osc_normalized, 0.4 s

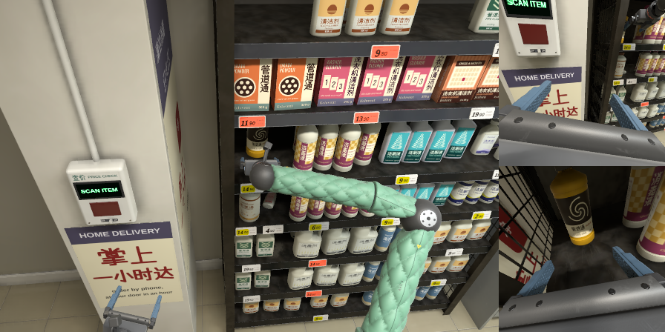R 700 -551 324, 59 -69 -42, -76 -65 0, 110. L 689 34 173, 55 -83 -7, -83 -52 -21, 110. Camera 97 291 1141, 47 -62 -63, -78 -63 3

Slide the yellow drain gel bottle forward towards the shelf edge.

[0.235, -0.269, 0.052, 0.000, 0.000, 0.000, -1.00, 0.000, 0.000, 0.000, 0.000, 0.000, 0.000, -1.00]
